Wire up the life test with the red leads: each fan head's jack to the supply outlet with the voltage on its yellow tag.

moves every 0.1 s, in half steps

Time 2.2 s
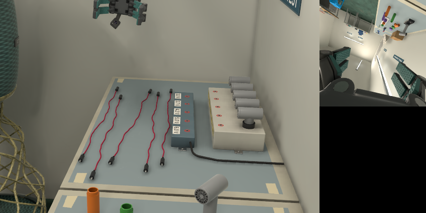C522 R472561573493506400599510494112e401464634

R500500500500500500460
R494512501504502498460e508496476
R487532501514506495460e517490436
R481552499522510491460e522492422
R477566501528514489460e521496434
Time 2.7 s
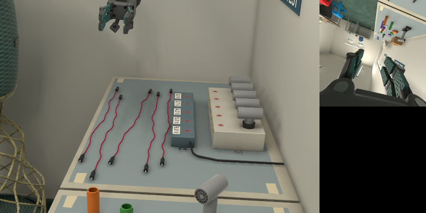C522 R469569573489518402599506490045e404463624

R471572509531518488500e519498444
R470570518532518486500e515500449
R469568519531520485500e514500451
R469566519529522487500
R471564526531522488500
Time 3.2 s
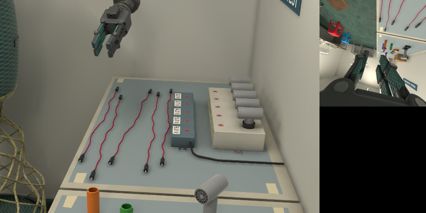C522 R461588578476545414596499473031e408463611

R472560531531524488500
R471554533528526489500
R470552535525526489500e511504451
R472548539525526489500
R472546544527528490500
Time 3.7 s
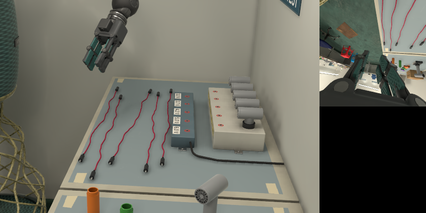C522 R454603588465567435587498451031e412465599

R474540545526530492500
R476536547525530493500
R477534548523532492500
R478530551522532494500
R479524552522532494500
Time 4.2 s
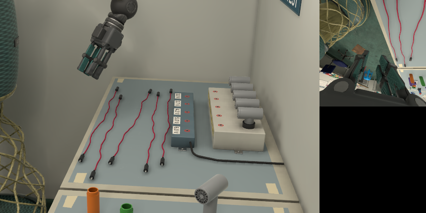C522 R448611599456580459572504430031e414466589

R481520553521534495500
R482516551520534497500e508512449
R485514551520534497500e507512446
R487510552520534500500e507512453
R488506553519534501500e506512458
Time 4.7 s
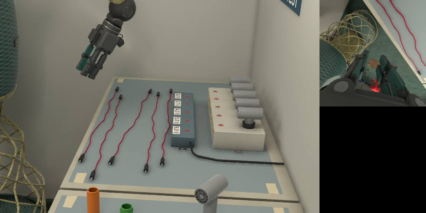C522 R444616615450586491545517412031e416469578

R491504553517536500500e505514456
R493500550516536502500
R494496548516536505500
R498494550516536505500
R500492550515536506500
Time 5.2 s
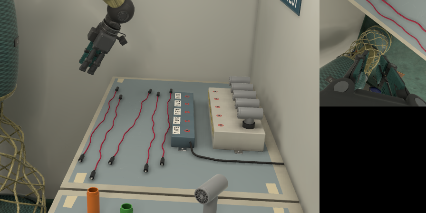C522 R442616629450584520514530406031e417472567

R501488546515536506500
R502486544514536508500
R504484542513536509500
R508482540513534509500
R509480539513534509500
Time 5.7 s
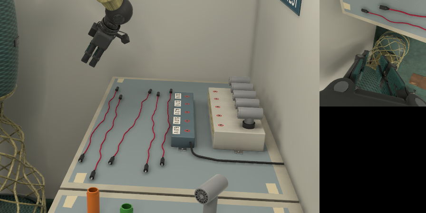C522 R444612640455577545481541411031e417476557

R510480534513534512500
R511478533512534514500
R515476531511534515500
R516474529511534515500
R515474526513534517500
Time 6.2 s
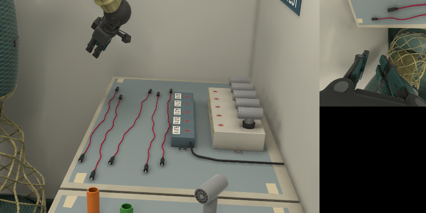C522 R447606649463566566449545427031e417480547

R517474525513534517500
R520474520511532518500
R521474518511532518500
R523474517510532520500
R521474513510530520500
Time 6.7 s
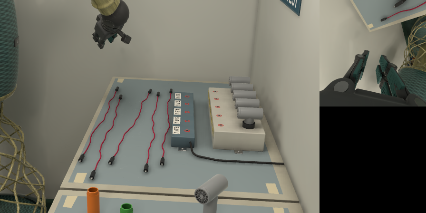C522 R453599654475553581423539450031e415486537

R522472511512530521500
R523472509512530521500
R524474505511528523500
R522476504511528523500
R518482503507522518500
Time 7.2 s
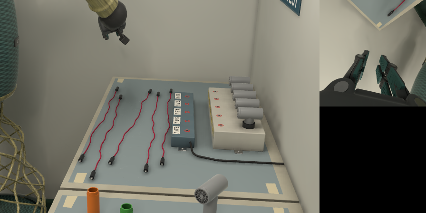C522 R459592655488541590406525476031e413491528

R507492500504510508500
R502496501
hold
hold
R500500500
R503498500500502503500
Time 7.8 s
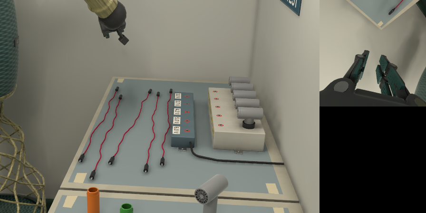C522 R460591655490540591405524479031e413492526

R513490499505512511500
R521480498509522522500
R524478495511526525500
R522480494509524524500
R519484494507520520500
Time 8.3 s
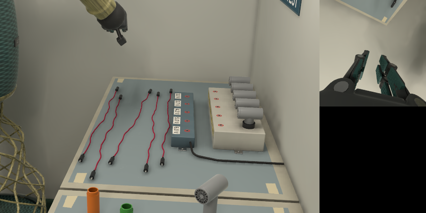C522 R465586654501532595400506499031e411496521

R515488496505516516500
R508492499506510509500
R503498500
hold
hold
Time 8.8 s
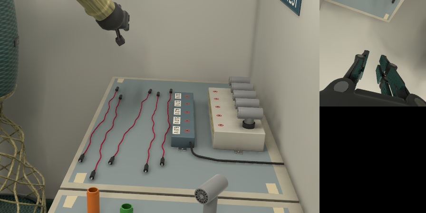C522 R467585654505529596400500505031e410498517

hold
hold
hold
R500504500
R500512500e498508506
R500524500499500502500e498518506
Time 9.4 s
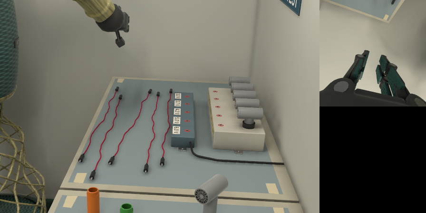C522 R467587654505529596400500505031e410499518

R499532502e498530503
R499538502e500538500
R500548500e504546498
R502550501e506548499
R502546501e503546500
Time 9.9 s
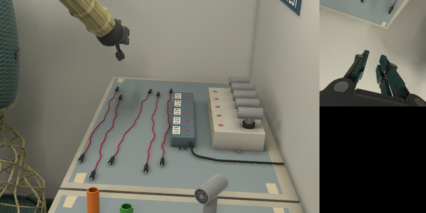C522 R467599654504529596400500505031e411510518

R499544502e501544498
R497540500e500540500
R499540502e500540500
R500542500e500542500
R500540500e500542500
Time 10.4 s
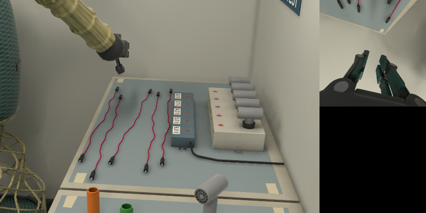C522 R467611654504529596400500505031e411522518

R500536500e499538502
R499536502e499538502
R499542502e500542500
R500542500e500542500
R500542500e500542500
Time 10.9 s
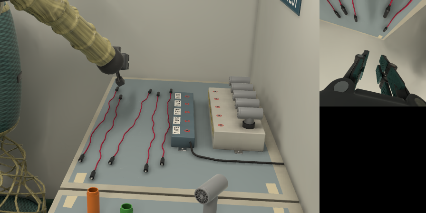C522 R467621653504529596400500505031e411532517

R499540502e499540502
R499540502e500542500
R500538500e500540500
R500540500e502540501
R502540501e502540501
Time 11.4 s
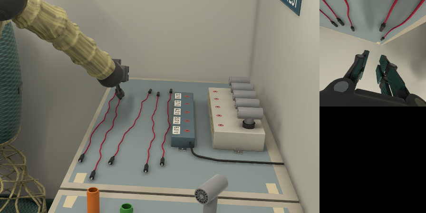C522 R467632654504529596400500505031e411543517

R500540503e500540500
R499540502e500540500
R499538502e497538500
R500540500e498542499
R500542500e500542500
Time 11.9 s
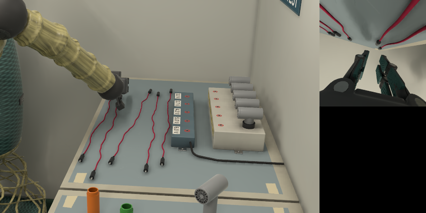C522 R467643654504529596400500505031e411554518

R500540500e500540500
R500534500e496536502
R500524500e490528503
R499516502e493518502
Re499506502
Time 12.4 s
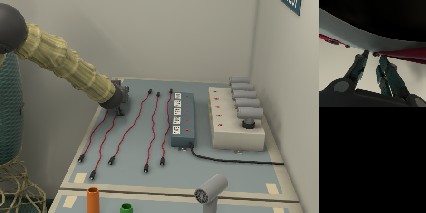C522 R467650654504529596400500505031e410563518

hold
hold
R500502500
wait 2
R500502500
R500504500501498498500
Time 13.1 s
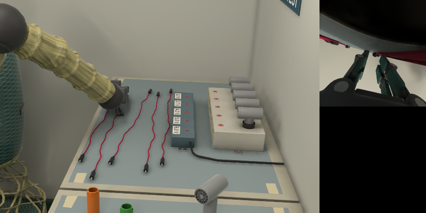C522 R467650654504529596400500505031e410563518

R500506500
R502510501
R500500500
hold
hold
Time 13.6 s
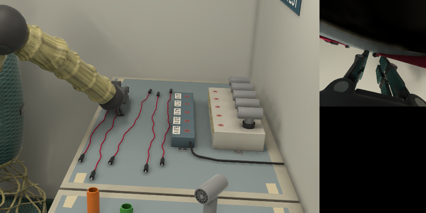C522 R467650654504529596400500504031e410563518

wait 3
R502500501500500500469
hold
hold
R499500502
hold
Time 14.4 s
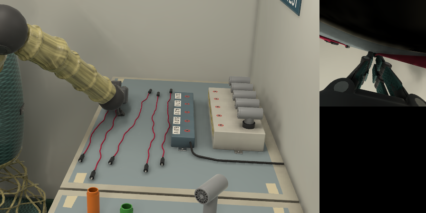C522 R467650654504529596400500504011e411563518

hold
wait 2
R499482494494494495500
R499460487487488488500
R503442480480482483500
R506436472477480481500
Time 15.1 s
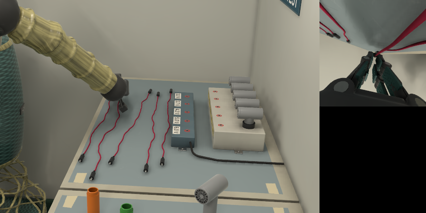C522 R467643651499536593400507496011e403551525

R513438462477478478500
R515442456477476478500
R521450451475476479500
R523454448475476479500
R527460446477476478500
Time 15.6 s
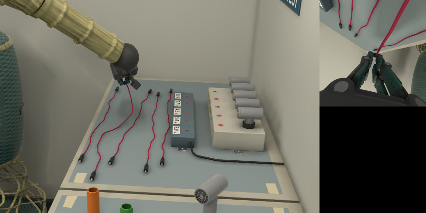C522 R471629638490556582407523472010e389534540

R530468443477478478500
R531474441474478478500
R532476439474476478500
R534480440475476477500
R536486437477476478500
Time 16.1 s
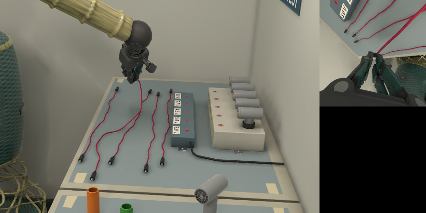C522 R480622622487575565421532448010e384528548

R536488437477478478500
R536490437474478478500
R536494437474476478500
R539496437475476477500
R540498435477478478500
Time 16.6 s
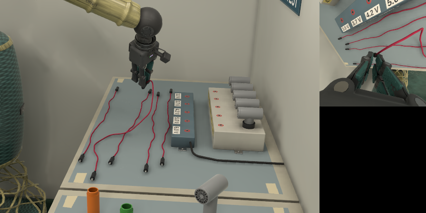C522 R489620605492589544441532426010e385527552

R539496437477478478500
R541498438475478477500
R543500438475476477500
R545502439474476478500
R547504440474478478500
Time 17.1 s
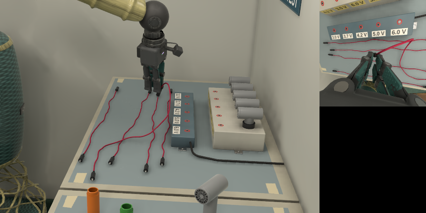C522 R500619588503597524463523410010e386526554

R548506441475478477500
R553508442475476477500
R556516447475476477500
R558520455477478478500e519506504
R550520470480482480500e518506506
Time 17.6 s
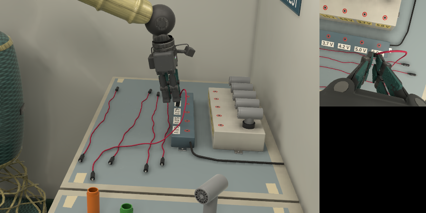C522 R514622573519598505486507401010e390527556

R540520480483484483500
R526512492488490489500
R513506499
R504502501
hold
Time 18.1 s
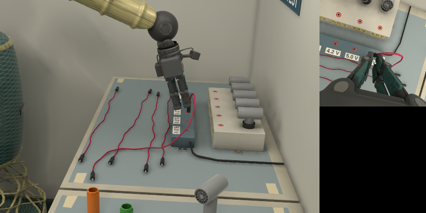C522 R520625570527596498494500400010e393528558

hold
hold
hold
R499506502
R499516502503500500500
R499538502
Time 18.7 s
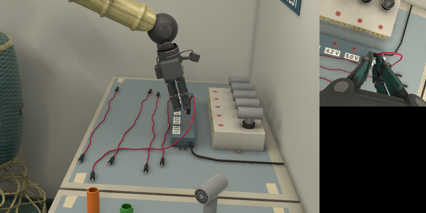C522 R520628571527596499494501400010e393528557

R500554500
R499550502
R499534502
R499524502
R499522502
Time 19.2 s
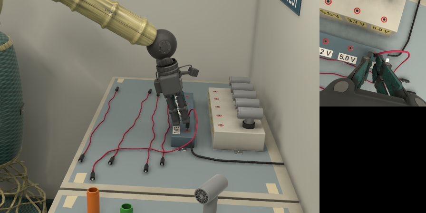C522 R520638571527596500494501400010e397530557

R500522500
R500522500
R500532500
R500538500
R500532500
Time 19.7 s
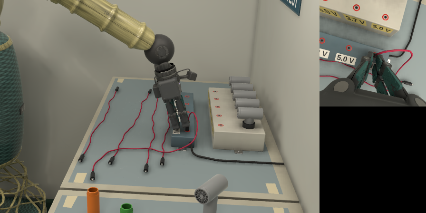C522 R520641571530595499494501400010e398530558

R500526500
R500514500e510510490
R500500500
R500498500
R500498500
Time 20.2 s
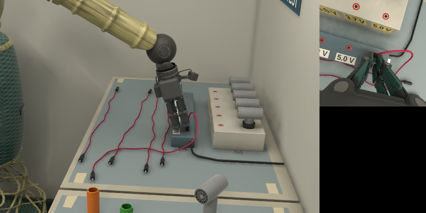C522 R520641571527596500494501400010e398531557

hold
hold
R500498500500500500520
hold
hold
hold
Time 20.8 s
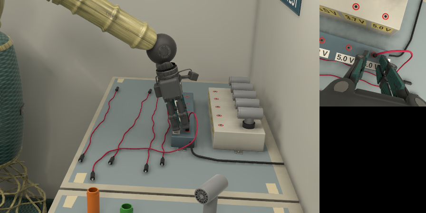C522 R520641571527596500494501400031e398531557

hold
hold
R495488504502502504500
R485468507508508509500
R474446515515514513500
R459434529520520517500
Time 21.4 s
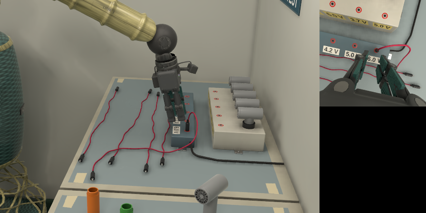C522 R516633573521598505487508401031e395530555

R451436546522522521500
R450442558523522522500
R450454568525524523500
R450466575525524523500e484494495
R452476579525522523500
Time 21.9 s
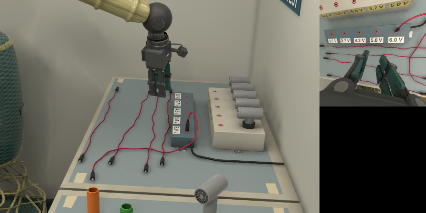C522 R502620590505597524463524410031e388527555

R455482578525522523500
R454488580525524523500
R454492583526524522500
R456496584526522522500
R458500584525522523500
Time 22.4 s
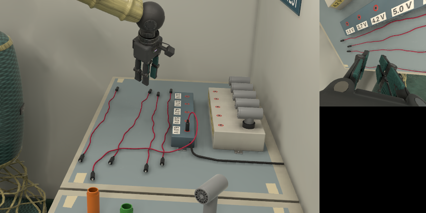C522 R492618609495590543442532425031e386526556

R460502582525524523500
R458504584525524523500
R460508582526524522500
R461510583526524522500
R462512582526524522500
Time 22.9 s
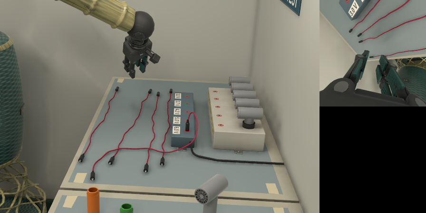C522 R481619634490575565420533450031e386526554

R462514582525524523500
R461516580525524523500
R461518580525524521500
R460522578525524521500
R462528576526522522500
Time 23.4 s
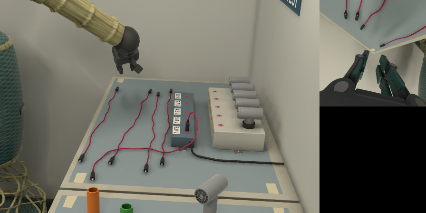C522 R471624655493557582406524476031e389529549

R463534574525524523500
R465538571523524522500
R465546568525524521500
R471558560525524521500e593598427
R478564543523522519500e594608433
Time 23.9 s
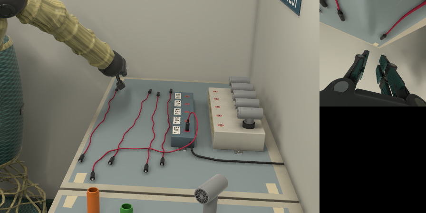C522 R463636673503537593400508500031e406545536

R484560525520518517500e587620430
R490548510513514512500e566610434
R497530500e537568460
R497516500
hold
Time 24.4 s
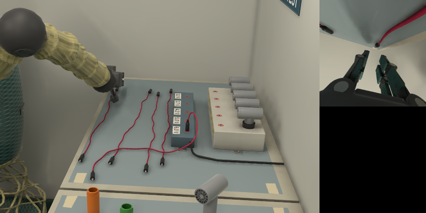C522 R461644676508529595400501508031e420566523

hold
R500500500502500501500
hold
hold
R502514504499498502500
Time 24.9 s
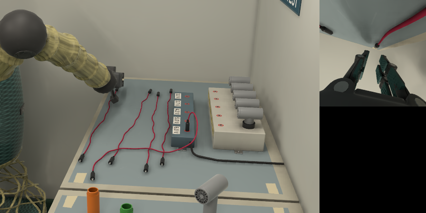C522 R461644675508529595400500508031e420567523

R502526507
R504530505
R500524500
R498516499
R499512502
